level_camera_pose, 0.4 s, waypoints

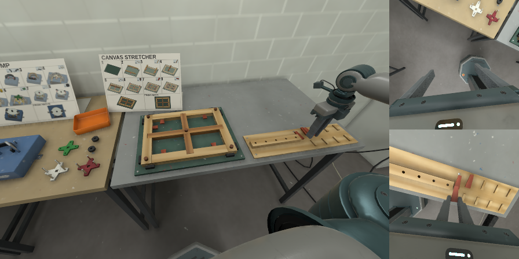R 509 494 451, 5 100 1, 95 -5 31, 21. L -514 263 -2, 0 100 0, 75 0 66, 128. Base. Head -25 46. Camera 565, 0 72 69, 100 0 0
R627624363505600501595495531021 L372566250500600500575500566128 B500500500 E500500

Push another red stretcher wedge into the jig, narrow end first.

R587624362512599502577490563018
